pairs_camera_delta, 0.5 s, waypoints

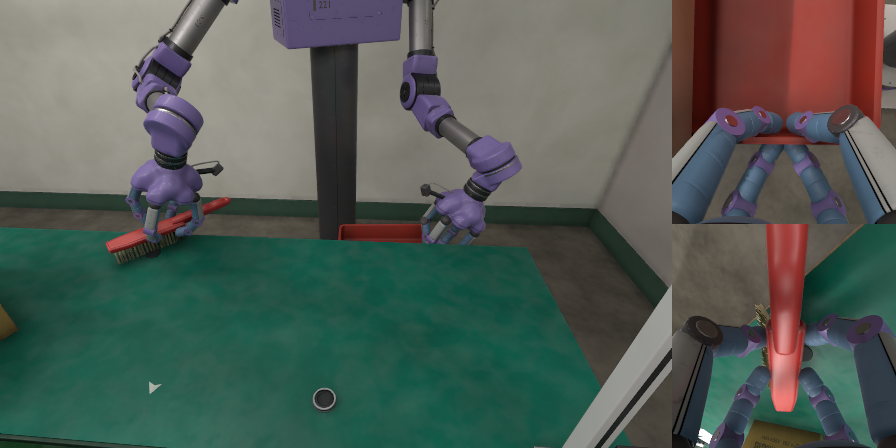R -396 2 864, -35 71 61, -8 62 -78, 50, tips 0 -33 178, 38 0 178, 0 36 178, -34 -1 178. L 252 65 981, -40 75 53, -62 -64 44, 12, tips 0 17 178, 16 0 178, -2 -14 177, -14 -2 177. Camera 1301, -2 -82 -57

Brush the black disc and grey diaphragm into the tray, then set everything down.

R: position x=+53 y=+37 z=-54 rotation rx=-0.2 ry=-0.5 rz=+0.1 grip=-15 thumb thumb_x=+0 thumb_y=+13 thumb_z=-5 index index_x=-19 index_y=-5 index_z=-9 middle middle_x=-4 middle_y=-19 middle_z=-9 ring ring_x=+17 ring_y=+4 ring_z=-7 | L: position x=+0 y=+0 z=+0 rotation rx=+0.0 ry=-0.2 rz=+0.2 grip=-11 thumb thumb_x=+0 thumb_y=-2 thumb_z=-1 index index_x=-7 index_y=-2 index_z=-4 middle middle_x=+1 middle_y=+4 middle_z=-2 ring ring_x=+4 ring_y=+0 ring_z=-2
